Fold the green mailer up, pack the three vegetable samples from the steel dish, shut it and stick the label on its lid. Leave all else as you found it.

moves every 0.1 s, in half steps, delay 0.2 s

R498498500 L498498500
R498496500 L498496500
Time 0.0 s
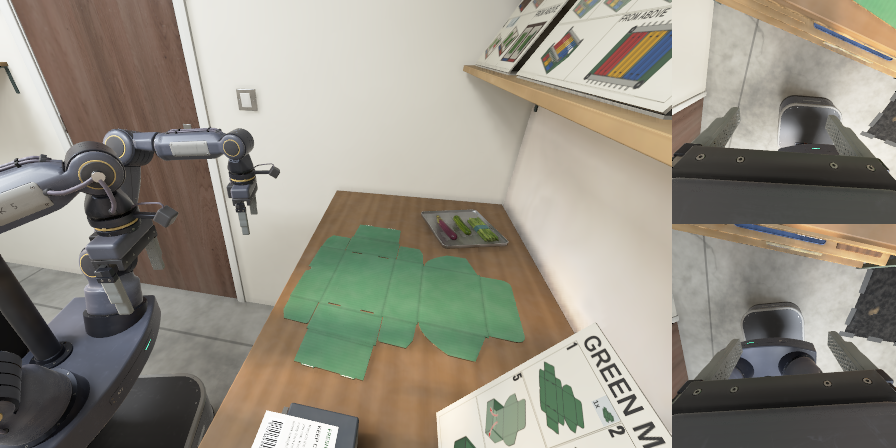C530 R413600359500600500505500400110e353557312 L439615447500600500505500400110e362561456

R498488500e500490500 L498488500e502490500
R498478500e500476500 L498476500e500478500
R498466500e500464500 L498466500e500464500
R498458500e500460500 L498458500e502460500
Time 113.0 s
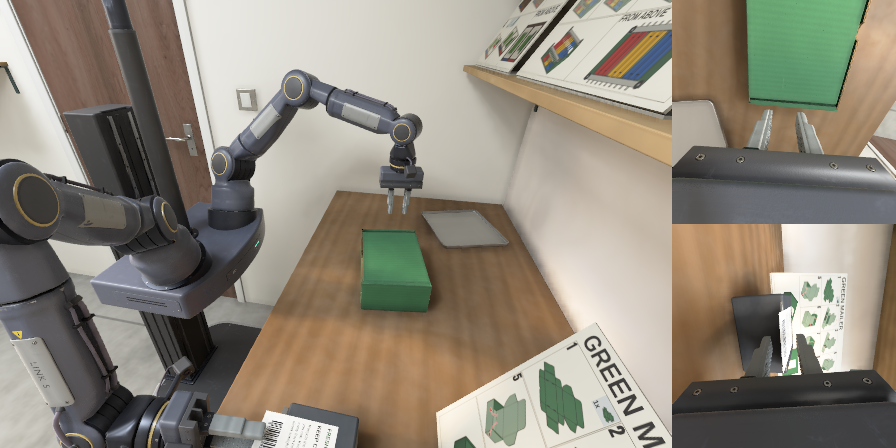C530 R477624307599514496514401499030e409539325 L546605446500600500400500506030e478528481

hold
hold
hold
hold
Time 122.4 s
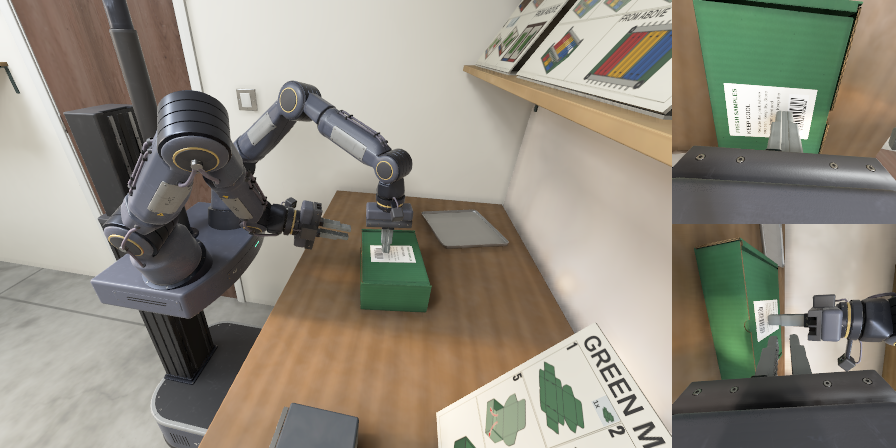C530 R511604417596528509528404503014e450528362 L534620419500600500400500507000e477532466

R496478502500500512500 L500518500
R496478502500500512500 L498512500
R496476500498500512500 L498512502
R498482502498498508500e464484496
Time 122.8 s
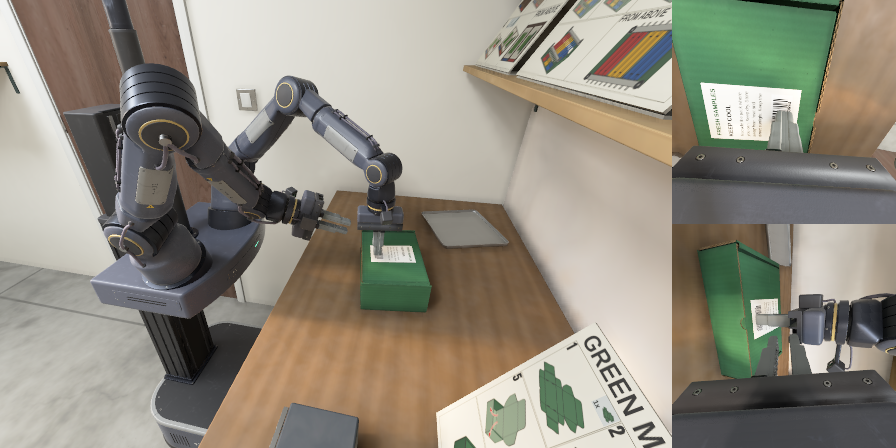C530 R510600417593536509536407504014e441520362 L530622419500600500400500507000e476530466

R498490502500500504500e484496494
hold
R500498500500500500500
hold
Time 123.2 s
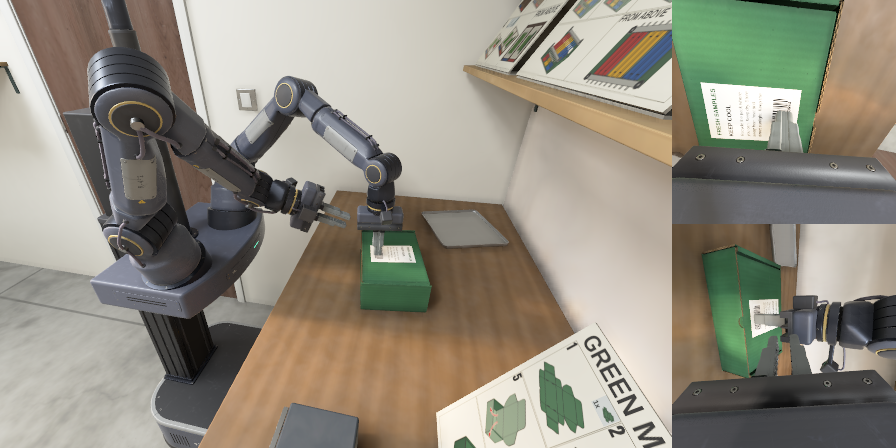C530 R510597418590542509542409504014e434517362 L530622419501600500400501507000e476531466

hold
R486492500500500500540 L498470504500500502540
R476484498500500500540 L498434512500500502540
R468478500500500500540 L498420536500500500540
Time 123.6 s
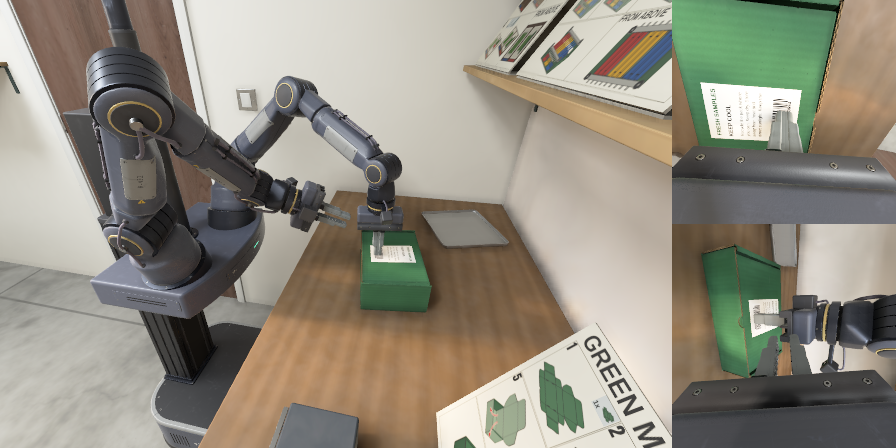C530 R510596417590542509542409504014e434516362 L530622420500600500400500507000e476531466

R468480500500500500540 L497436566500500500540
R470482500500500500540 L499452590500500500540e475458556
R472482498500500500529 L497460596500500500531
R472480498 L497464598
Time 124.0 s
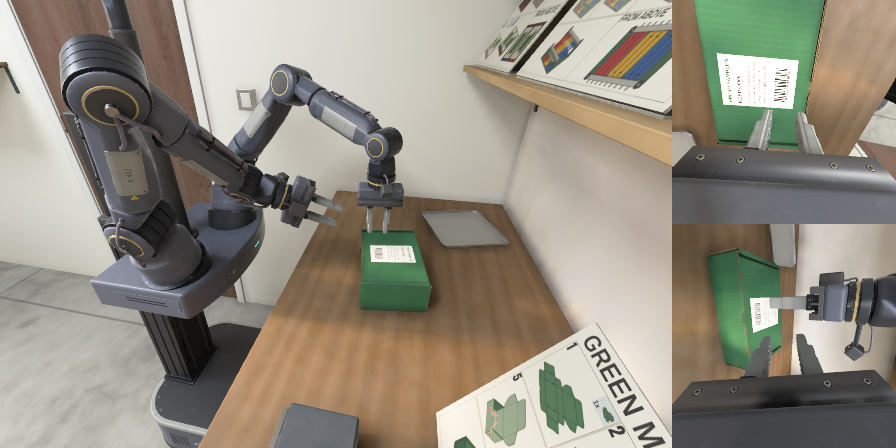C530 R504593417590542509542409504038e426513363 L530608429500600500400500507036e473524473

R470482498 L499462602
R470482498 L499462598
R474484498 L497466590
R482488498 L497478558
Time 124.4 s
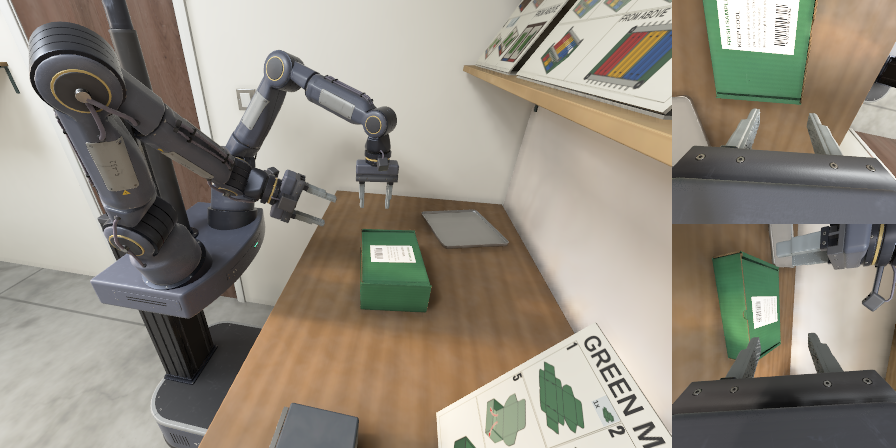C530 R498589416590542509542409504060e418509363 L530600450500600500400500507060e467517486

hold
L500498500
hold
R498500502
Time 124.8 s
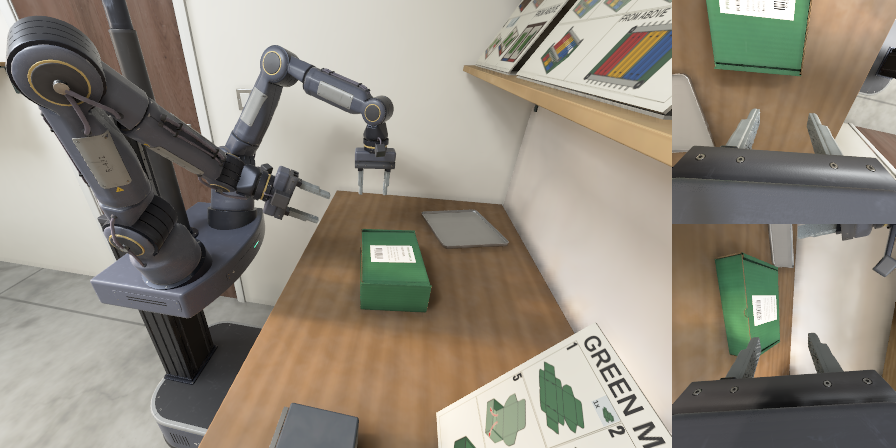C530 R495587416590542509542409504060e411508364 L530597460500600500400500507060e463514494

hold
hold
hold
hold
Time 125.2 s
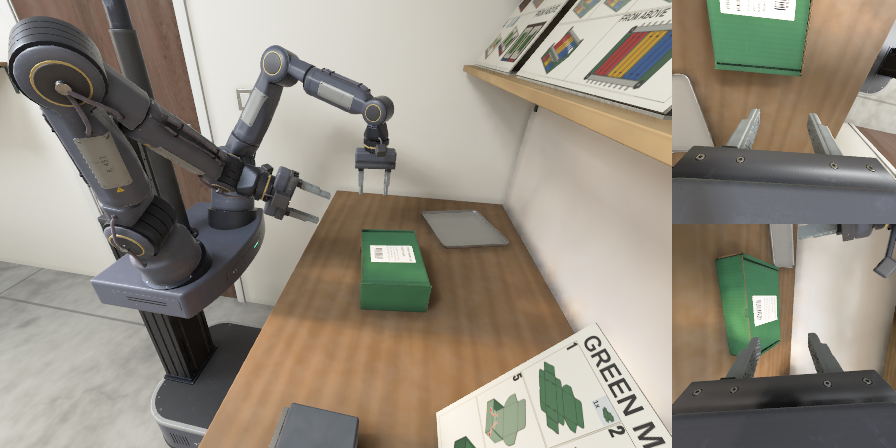C530 R495587416590542509542409504060e412508364 L530597460500600500400500507060e463514493

hold
hold
hold
hold
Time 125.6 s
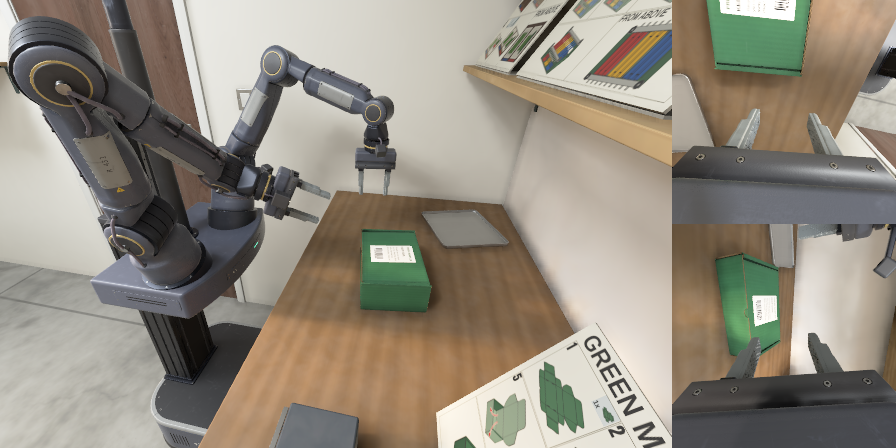C530 R495587416590542509542409504060e412508364 L530597460500600500400500507060e463514493

hold
hold
hold
hold
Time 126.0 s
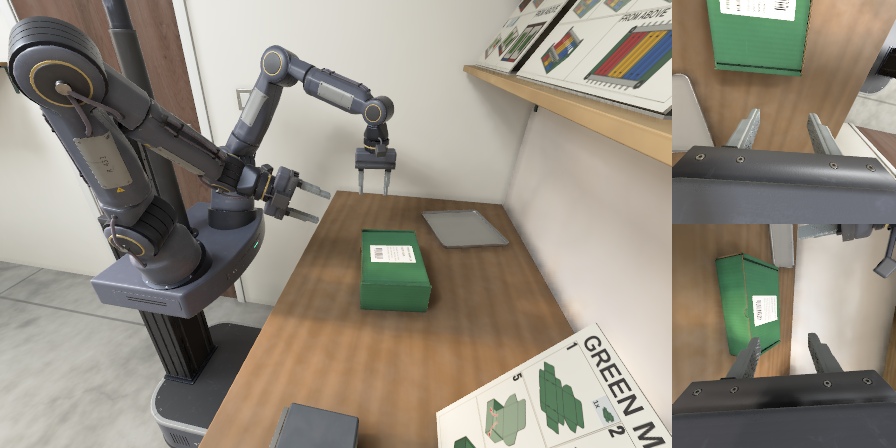C530 R495587416590542509542409504060e412508364 L530597460500600500400500507060e463514493

done
